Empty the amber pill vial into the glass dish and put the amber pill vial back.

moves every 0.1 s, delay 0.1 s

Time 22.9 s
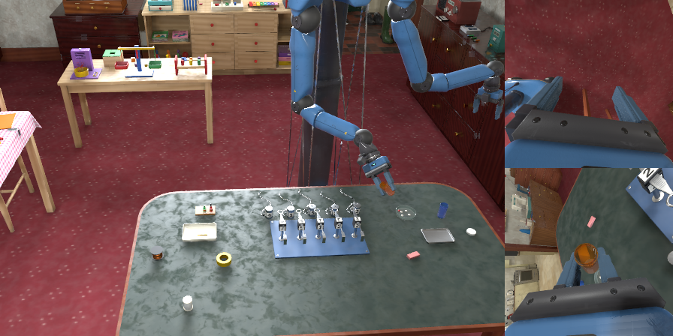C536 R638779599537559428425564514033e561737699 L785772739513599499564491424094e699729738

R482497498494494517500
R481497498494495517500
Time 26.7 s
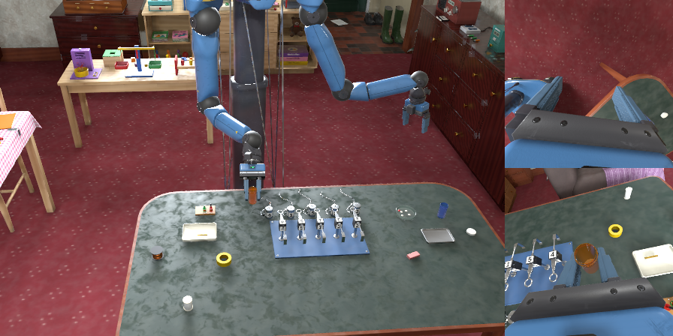C536 R504777584501560420400500499033e458737697 L688772707513599498556491418094e603729716

B490440490
B490442491
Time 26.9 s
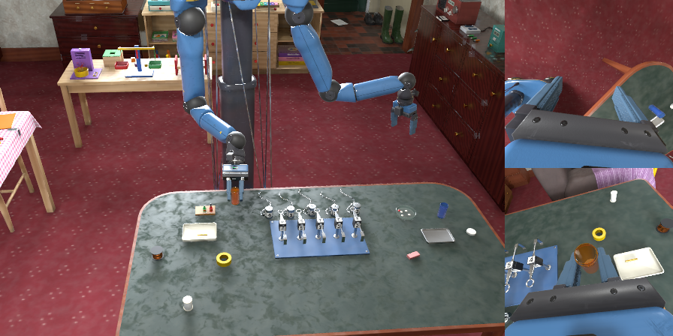C536 R488777584500560420400500500033e443737697 L674772704513599498555491417094e589729713

B491443491
B491445491
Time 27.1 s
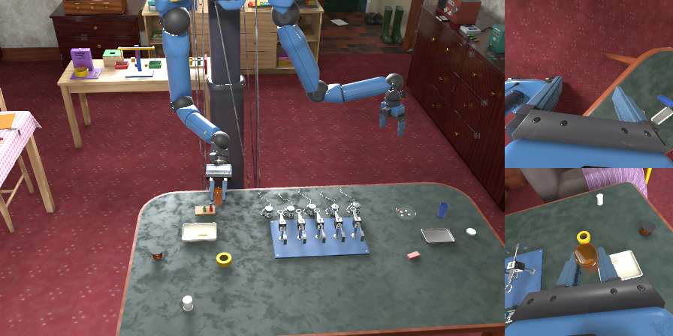C536 R473777583499560420400500502033e430737697 L661772700513599497553491416094e575729711

B491447491
B492451492
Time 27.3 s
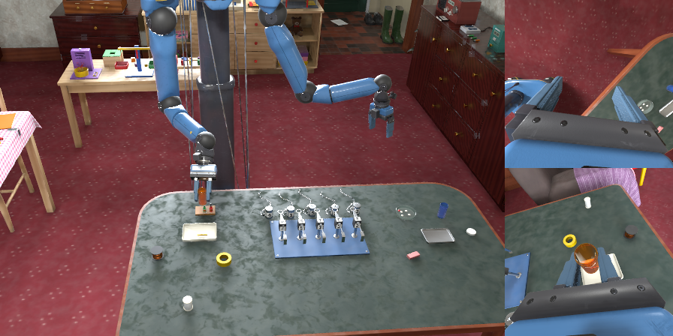C536 R459777583498560420400500503033e417737697 L648772697513599497552491415094e563729709

B493454492
B493456493
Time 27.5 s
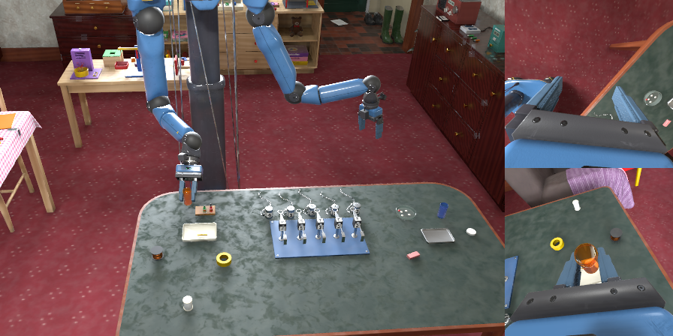C536 R445777583497560420400501504033e405737697 L636771695513599497551491415094e551729708

B493460494
B494464494
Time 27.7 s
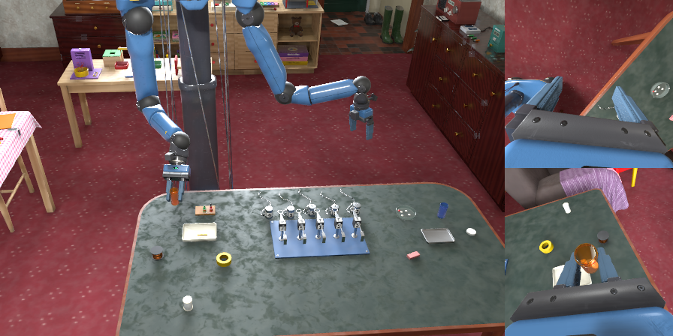C536 R434777583496560420400500506033e395737698 L626771693513599497550491414094e541729707

B495468495
B496472496
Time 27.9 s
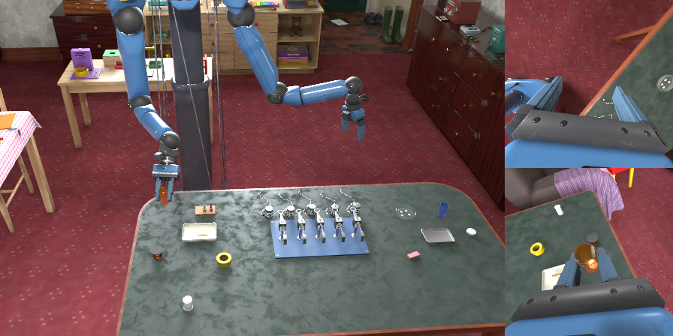C536 R424777583495560420400500506033e387737698 L617771691513599497549491414094e533729706

B496477496
B497481496
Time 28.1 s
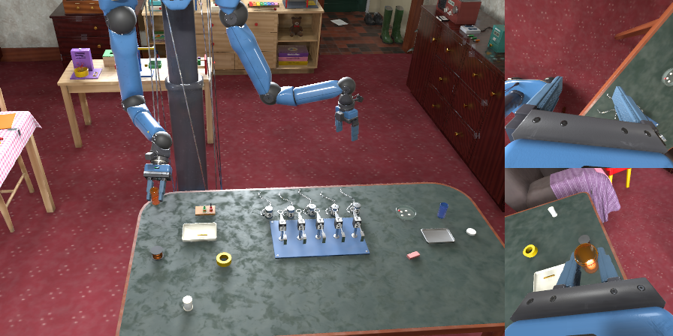C536 R417777583495560420400501507033e380737699 L610771690513599497549491413094e526729705

B498486498
B498491499
